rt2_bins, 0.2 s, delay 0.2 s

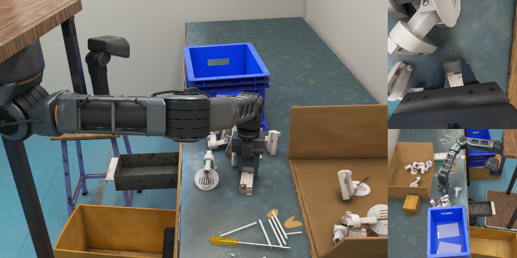R 834 282 113, 0 -1 -100, 100 -7 0, 39. Camera 867 -854 881, -15 87 -48, 99 14 -5

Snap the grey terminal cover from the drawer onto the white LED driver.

0 128 124 128 128 128 128 176
